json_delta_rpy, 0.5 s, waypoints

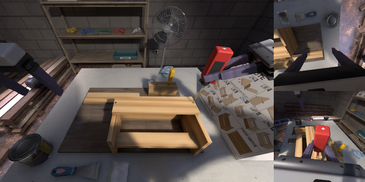R 456 -243 328, 29 78 -55, 94 -34 1, 42. L 411 325 289, 26 0 -97, 1 100 0, 112. Base. Head 0 43. Camera 153 0 530, 73 0 -68, 0 -100 0

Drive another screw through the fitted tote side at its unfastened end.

{"right": {"position": {"x": 0.1, "y": -0.1, "z": -6.0}, "rotation": {"roll": 0.1, "pitch": -0.1, "yaw": -0.1}, "grip": 0.25}, "left": {"position": {"x": 0.2, "y": 0.0, "z": 0.2}}, "base": {"forward": 0.1, "left": 0.0, "turn_left": 0.0}, "head": {"pan": 0.1, "tilt": 0.0}}
